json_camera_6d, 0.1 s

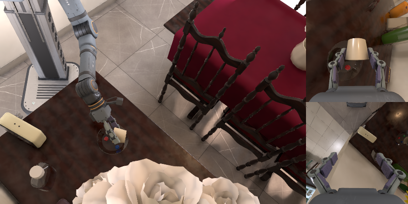R -558 -46 656, -14 43 89, 99 0 16, 106. L -148 136 1008, 44 82 36, 0 40 -91, 61. Camera 1051, 14 -43 -89
{"right": {"position": [-0.558, -0.046, 0.656], "rotation": [-0.064, -0.903, 0.425, 0.988, 0.004, 0.156], "gripper": 0.106}, "left": {"position": [-0.148, 0.136, 1.008], "rotation": [0.896, -0.407, -0.179, 0.000, 0.404, -0.915], "gripper": 0.061}}

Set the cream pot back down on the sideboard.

{"right": {"position": [-0.558, -0.046, 0.656], "rotation": [-0.064, -0.904, 0.424, 0.988, 0.004, 0.157], "gripper": 0.106}, "left": {"position": [-0.141, 0.137, 1.009], "rotation": [0.948, -0.318, -0.015, 0.130, 0.430, -0.893], "gripper": 0.051}}
